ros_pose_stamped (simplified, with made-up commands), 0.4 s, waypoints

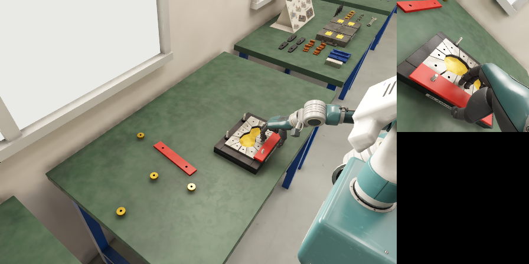R 369 -370 908, 3 -1 -100, 100 3 3, 47, tips 15 16 125, 24 78 126, 6 78 126, -10 40 66, -22 39 59. Base. Camera 131 436 1696, 43 -58 -69, -79 -62 2
pose: {position: {x: 0.3694, y: -0.3696, z: 0.9079}, orientation: {x: 0.696, y: 0.717, z: 0.008, w: 0.014}}
gripper: {position: 0.0470}
thumb: {thumb_x: 0.0151, thumb_y: 0.0157, thumb_z: 0.1248}
index: {index_x: 0.0237, index_y: 0.0776, index_z: 0.1257}
middle: {middle_x: 0.0061, middle_y: 0.0778, middle_z: 0.1259}
ring: {ring_x: -0.0101, ring_y: 0.0401, ring_z: 0.0662}
little: {little_x: -0.0218, little_y: 0.0391, little_z: 0.0592}
base: {forward: 0.0000, left: 0.0000, turn_left: 0.000}

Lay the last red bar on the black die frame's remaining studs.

pose: {position: {x: 0.3927, y: -0.3457, z: 0.9408}, orientation: {x: 0.650, y: 0.760, z: 0.010, w: 0.013}}
gripper: {position: 0.0528}
thumb: {thumb_x: 0.0151, thumb_y: 0.0132, thumb_z: 0.1248}
index: {index_x: 0.0237, index_y: 0.0801, index_z: 0.1257}
middle: {middle_x: 0.0061, middle_y: 0.0803, middle_z: 0.1259}
ring: {ring_x: -0.0102, ring_y: 0.0402, ring_z: 0.0659}
little: {little_x: -0.0216, little_y: 0.0394, little_z: 0.0593}
